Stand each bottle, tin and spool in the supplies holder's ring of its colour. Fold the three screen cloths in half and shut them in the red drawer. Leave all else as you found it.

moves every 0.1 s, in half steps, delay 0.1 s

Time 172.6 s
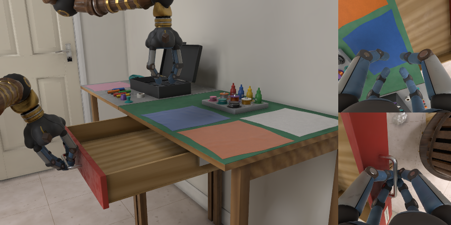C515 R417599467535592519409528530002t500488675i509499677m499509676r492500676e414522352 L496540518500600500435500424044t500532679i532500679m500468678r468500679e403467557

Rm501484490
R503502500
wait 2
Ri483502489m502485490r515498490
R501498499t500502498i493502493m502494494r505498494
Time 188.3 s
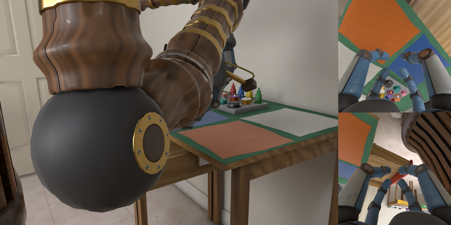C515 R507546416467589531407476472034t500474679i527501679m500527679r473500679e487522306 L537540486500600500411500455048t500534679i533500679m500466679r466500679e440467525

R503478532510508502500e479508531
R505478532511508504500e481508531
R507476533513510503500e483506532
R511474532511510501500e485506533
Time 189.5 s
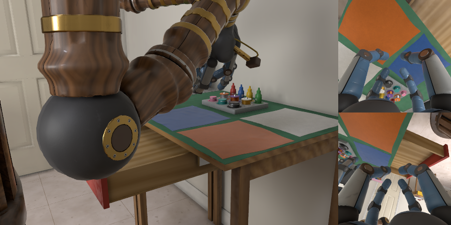C515 R519529438475578558403479487034t500474679i527501679m500527679r473500679e479526326 L537541486500600500411500455048t500534679i533500679m500466679r466500679e440467525

R536466522510510497500e510502531
R536466519510510497500e511502530
R538466518509508495500e513500528
R540466517509508495500e516500526
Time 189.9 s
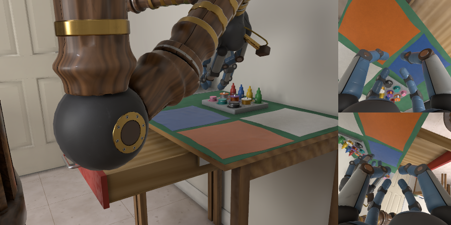C515 R527521444482574565402482492034t500474679i527501679m500527679r473500679e481526333 L537541486500600500411500455048t500534679i533500679m500466679r466500679e440467525

R543466514511510494500e516500523
R543466511509510495500e518500522
R542464510509508495500e523500522
R540464511509508495500e527500520
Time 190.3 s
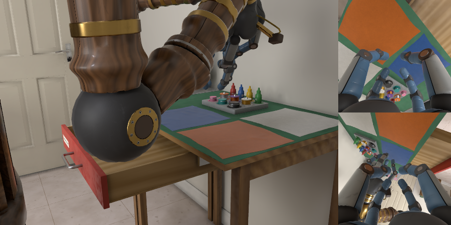C515 R537514447489570570401486498034t500474679i527501679m500527679r473500679e484526338 L537540486500600500411500455048t500534679i533500679m500466679r466500679e440467525

R539466512509508495500e529498520
R537466516507506496500
R534468519507504499500
R529468526507500499500
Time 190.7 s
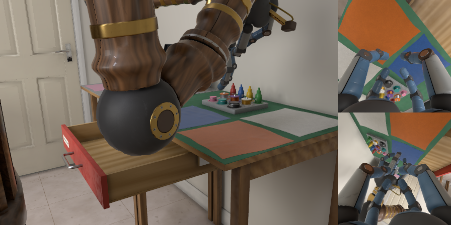C515 R546506451494566575401489502034t500474679i527501679m500527679r473500679e491526342 L537540486500600500411500455048t500534679i533500679m500466679r466500679e440467525

R524470529507498502500e558492517
R520472533504498505500e569488511
R518474537502496509500e583484509
R515482537500492510500e587480509
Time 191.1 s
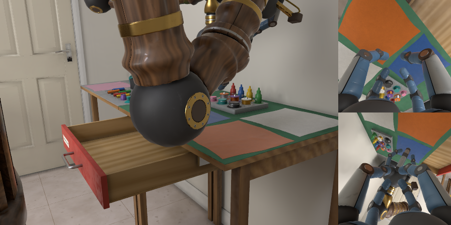C515 R551500458492564577401487500034t500474679i527501679m500527679r473500679e501524346 L537540486500600500411500455048t500534679i533500679m500466679r466500679e440467525

R509492529498492510500e578480503
R505496525495492509500e572480500
R504500517494494508500e571478498 L499498498
R505506512491494508500e567476494
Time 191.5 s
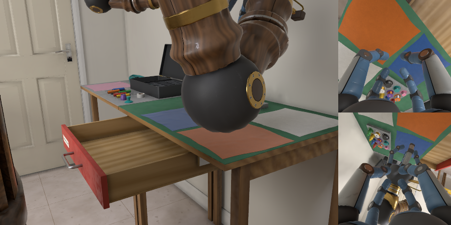C515 R553499465483565574402480495034t500474679i527501679m500527679r473500679e518520346 L537541486500600500411500455048t500534679i533500679m500466679r466500679e440467525

R504510507489492506500e566472492
R501514504489492506500e565472491
R500516503488492505500e562472490
R498516501487492503500e560470494
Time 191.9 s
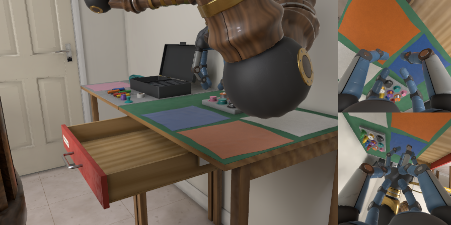C515 R553502467476570567404474492034t500474679i527501679m500527679r473500679e532515344 L537541486500600500411500455048t500534679i533500679m500466679r466500679e440467525

R499514498487490500500e557468494
R496516495486490499500e556468495
R496516495486490499500e553466495
R495518494487490497500e550466498
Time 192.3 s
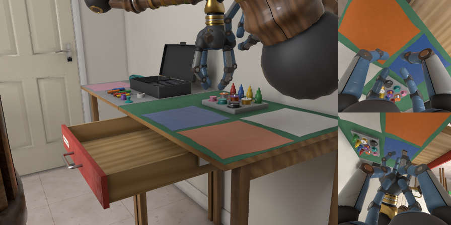C515 R553506466472576559404473489034t500474679i527501679m500527679r473500679e544509342 L537541486500600500411500455048t500534679i533500679m500466679r466500679e440467525

R496518493488490495500e546466499
R495518491488490495500e545466502
R497520490486490493500e544466503
R497522490486490493500e541466505
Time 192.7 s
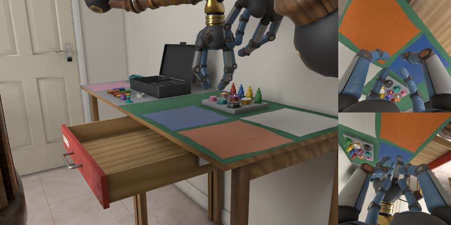C515 R552511465470583547405475483034t500474679i527501679m500527679r473500679e553502341 L537541486500600500411500455048t500534679i533500679m500466679r466500679e440467525

R497522487486488493500e538466505
R500524484485488491500e535466505
R500526482485490489500e532468505
R502528480487490487500e531470503
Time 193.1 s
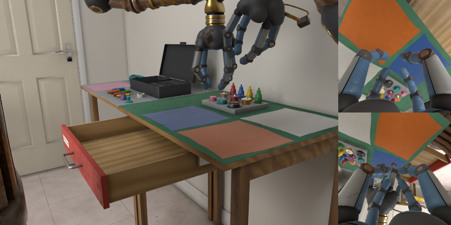C515 R552517462472589535405479478034t500474679i527501679m500527679r473500679e561495341 L537541486500600500411500455048t500534679i533500679m500466679r466500679e440467525

R503530479487488487500e528472503
R505532475486488486500e525472502
R507534474486488486500e523474502
R508534472486488486500e520476502
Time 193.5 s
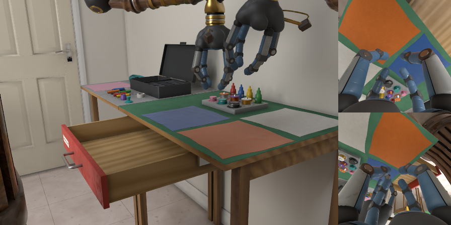C515 R554525456479595524405486472034t500474679i527501679m500527679r473500679e567489340 L537541486500600500411500455048t500534679i533500679m500466679r466500679e440467525

R507532474489490486500e518478503
R507528474489490486500e517480502
R508526472489490486500e515482503
R508524475490490488500e513484503
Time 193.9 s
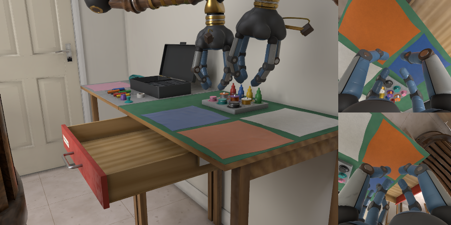C515 R556531451486598514406492466034t500474679i527501679m500527679r473500679e571485339 L537541486500600500411500455048t500534679i533500679m500466679r466500679e440467525

R508522478491492489500e510488502
R508520478492492491500e508488504
R506516479494492492500
R506514482494494492500
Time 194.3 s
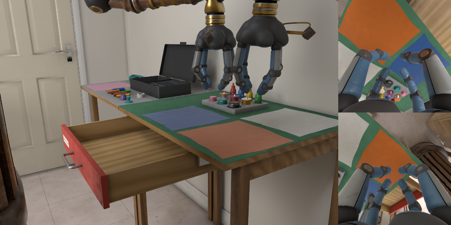C515 R558537445494600506409497459034t500474679i527501679m500527679r473500679e573482339 L537541486500600500411500455048t500534679i533500679m500466679r466500679e440467525

R506512485494496492500
R504510486495496494500
R503508487496496495500
R502506490497496497500
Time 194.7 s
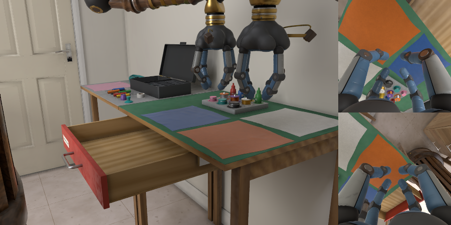C515 R560540442499600502410499456034t500474679i527501679m500527679r473500679e574481338 L537541486500600500411500455048t500534679i533500679m500466679r466500679e440467525

R502504493497498497500
hold
hold
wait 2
R497498497
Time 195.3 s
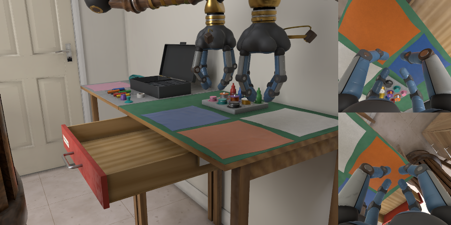C515 R560541441500600500411500455034t500474679i527501679m500527679r473500679e574481338 L537541486500600500411500455048t500534679i533500679m500466679r466500679e440467525

R495494497
hold
hold
hold
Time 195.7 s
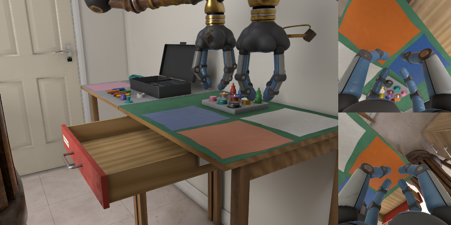C515 R560540441500600500411500455034t500474679i527501679m500527679r473500679e574481338 L537541486500600500411500455048t500534679i533500679m500466679r466500679e440467525

Li497500500r503500500
Li493500497r507500497
hold
Li494500497r506500497
Li494500497r506500497
Li494500497r506500497
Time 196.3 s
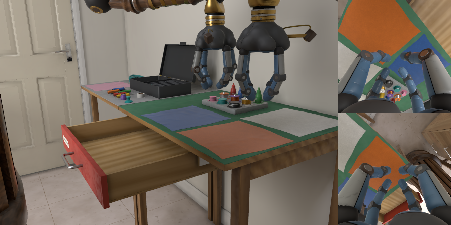C515 R560540441500600500411500455034t500474679i527501679m500527679r473500679e574481338 L537541486500600500411500455048t500534679i526500676m500466679r473500676e440467525

Li494500497r506500497
Li494500497r506500497
Li494500497r506500497
Li494500496r506500496
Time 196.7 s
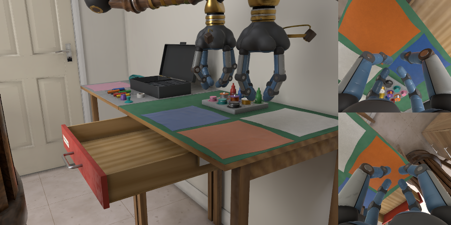C515 R560541441500600500411500455034t500474679i527501679m500527679r473500679e574481338 L537541486500600500411500455048t500534679i519500673m500466679r480500673e440467525

Li494500496r506500496
Li494500496r506500496
Li494500496r506500496
Li494500496r506500496
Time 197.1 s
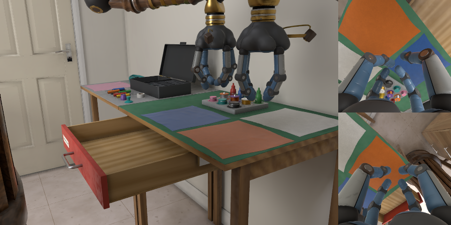C515 R560541441500600500411500455034t500474679i527501679m500527679r473500679e574481338 L537541486500600500411500455048t500534679i512500668m500466679r487500668e440467525

Li495500496r505500496
Li495500496r505500496
Li495500496r505500496
Li495500496r505500496
Li495500496r505500496
hold
Li495500496r505500496
hold
hold
hold
Li495500496
hold
Lr505500496
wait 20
Li497500500r503500500
Li495500496
Lr503500500
Li495500496r503500500
Li495500496r503500500
Li495500496r503500500
Li495500496r503500500
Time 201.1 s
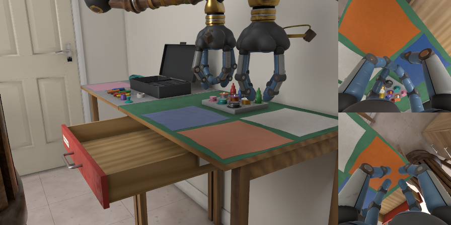C515 R560540441500600500411500455034t500474679i527501679m500527679r473500679e574481338 L537541486500600500411500455048t500534679i506500662m500466679r490500668e440467525

Li495500496r503500500
Li495500496r503500500
Li495500496r502500500
Lr502500500
Li495500495r501500500
Lr501500500
Li495500495r501500500
Li495500495r502500500
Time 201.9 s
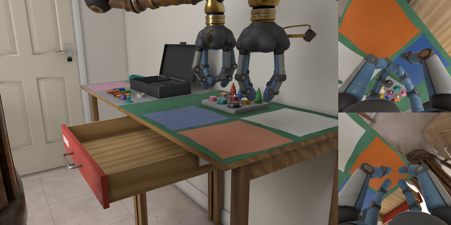C515 R560541441500600500411500455034t500474679i527501679m500527679r473500679e574481338 L537541486500600500411500455048t500534679i502500658m500466679r488500672e440467525

Li495500495r501500500
Li495500495r501500501
Li496500495r500500501
Li496500495r499500501
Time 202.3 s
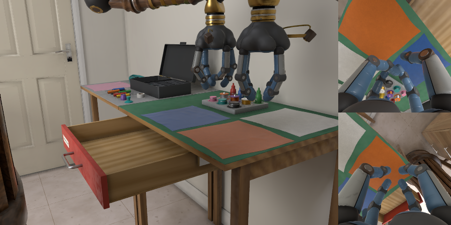C515 R560541441500600500411500455034t500474679i527501679m500527679r473500679e574481338 L537541486500600500411500455048t500534679i495500652m500466679r489500673e440467525

Li496500495r498500501
Li496500495
Li496500495r499500501
Li496500495
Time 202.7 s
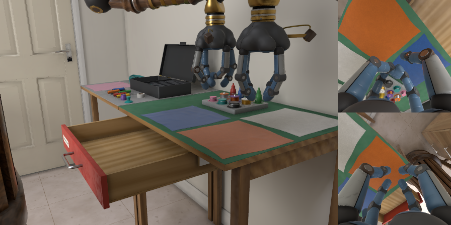C515 R560541441500600500411500455034t500474679i527501679m500527679r473500679e574481338 L537541486500600500411500455048t500534679i491500646m500466679r487500674e440467525

Li496500495r500500501
Li496500495r499500501
Li497500495r499500501
Li497500495r499500501
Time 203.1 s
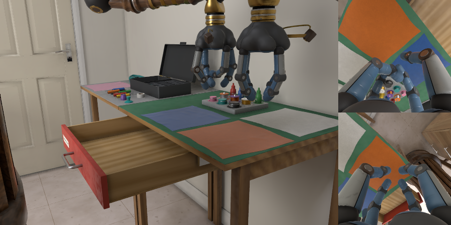C515 R560541441500600500411500455034t500474679i527501679m500527679r473500679e574481338 L537541486500600500411500455048t500534679i486500640m500466679r486500675e440467525

Li497500495r499500501
Li497500495r499500501
Li497500494r499500501
Li497500494r499500501
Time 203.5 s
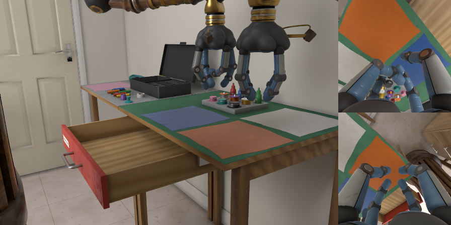C515 R560541441500600500411500455034t500474679i527501679m500527679r473500679e574481338 L537541486500600500411500455048t500534679i482500634m500466679r485500677e440467525

Li497500494r499500501
Li497500495r503500500
Li498500494r506500496
Li498500494r506500496
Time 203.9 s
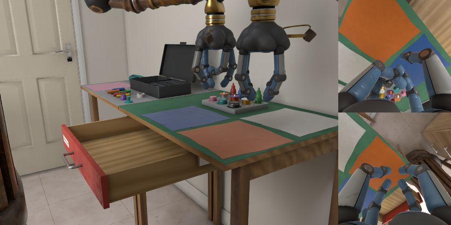C515 R560541441500600500411500455034t500474679i527501679m500527679r473500679e574481338 L537541486500600500411500455048t500534679i479500627m500466679r486500677e440467525

Li498500494r506500496
Li498500494r506500496
Li498500494r506500496
Li498500494r506500496
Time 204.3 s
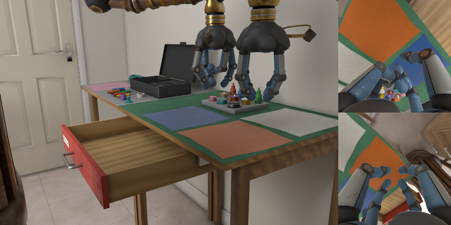C515 R560541441500600500411500455034t500474679i527501679m500527679r473500679e574481338 L537541486500600500411500455048t500534679i477500619m500466679r493500672e440467525

Lr506500496
Li498500497r506500496
Li499500498r506500496
Lr506500496
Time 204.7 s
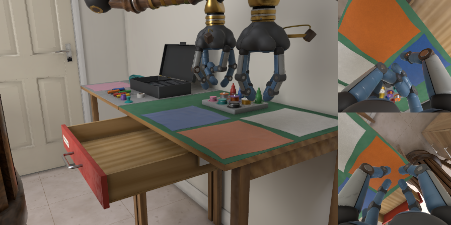C515 R560541441500600500411500455034t500474679i527501679m500527679r473500679e574481338 L537541486500600500411500455048t500534679i475500614m500466679r500500667e440467525

Lr505500495
Lr505500495
Rt500493500i496499500m500504500 Lr505500495
Ri491499496 Lr505500495
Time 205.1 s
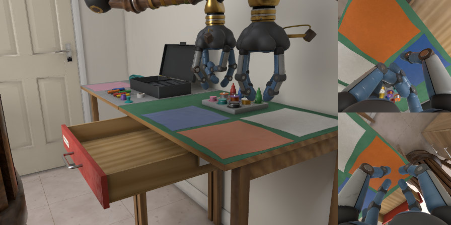C515 R560540441500600500411500455034t500474679i527501679m500527679r473500679e574481338 L537541486500600500411500455048t500534679i474500613m500466679r506500662e440467525

Rt500493500i491500496m500504500 Lr505500495
Rt500497500i491500496m500504500 Lr505500495
Ri491500495m500504500 Lr505500495
Ri492500495 Lr505500495
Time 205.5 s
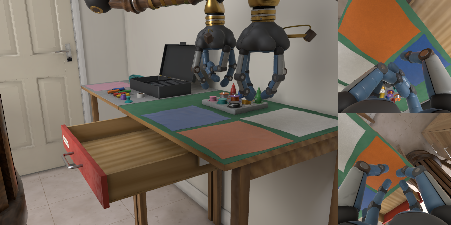C515 R560541441500600500411500455046t500465679i518500675m500531679r473500679e574481338 L537541486500600500411500455048t500534679i474500613m500466679r512500657e440467525

Ri492500495 Lr505500495
Ri492500495 Lr505500495
Ri492500495 Lr504500495
Ri492500494 Lr504500495
